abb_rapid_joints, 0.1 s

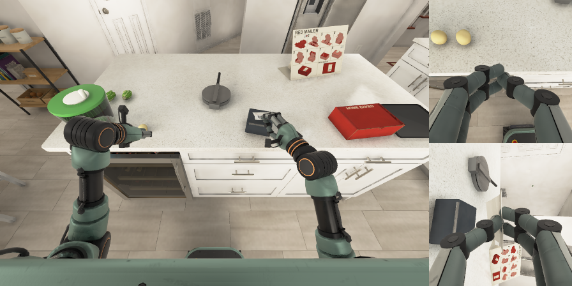R joints -7 15 132 29 -44 -10, 557 -193 205, 93 33 -18, 17 6 98, 0, tips 0 -5 144, 12 7 146, -12 7 146. L joints 11 18 135 18 -102 101, 517 263 172, 66 -5 -75, -7 -100 1, 0, tips 0 4 145, 12 -4 146, -12 -4 146. Torso joints 773. Base. Head 0 52. Camera 127 1 613, 62 0 -79, 0 -100 0
T_ROB_R: MoveAbsJ [-6.6,14.5,131.7,28.8,-44.4,-9.9], vmax, fine, tool0;
T_ROB_R: g_MoveTo 0.0;
T_ROB_R: Set_thumb [0.0,-4.9,144.0];
T_ROB_R: Set_index [11.5,7.0,145.8];
T_ROB_R: Set_middle [-11.5,6.6,146.1];
T_ROB_L: MoveAbsJ [10.6,18.0,135.1,18.5,-101.5,101.0], vmax, fine, tool0;
T_ROB_L: g_MoveTo 0.0;
T_ROB_L: Set_thumb [0.0,4.4,144.6];
T_ROB_L: Set_index [11.5,-3.5,146.2];
T_ROB_L: Set_middle [-11.5,-3.8,146.1];
Set_torso [772.7];
Set_base [0.0,0.0,0.0];
Set_head [-0.1,51.9];

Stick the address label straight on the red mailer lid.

T_ROB_R: MoveAbsJ [0.1,26.2,122.8,50.2,-41.5,-17.9], vmax, fine, tool0;
T_ROB_R: g_MoveTo 0.2;
T_ROB_R: Set_thumb [0.0,10.1,136.0];
T_ROB_R: Set_index [11.5,-7.8,138.0];
T_ROB_R: Set_middle [-11.5,-9.3,138.2];
T_ROB_L: MoveAbsJ [10.5,18.4,135.1,18.8,-101.4,101.3], vmax, fine, tool0;
T_ROB_L: Set_thumb [0.0,2.5,144.3];
T_ROB_L: Set_index [11.5,-2.5,145.3];
T_ROB_L: Set_middle [-11.5,-2.9,146.0];
Set_base [-0.1,-0.1,0.0];
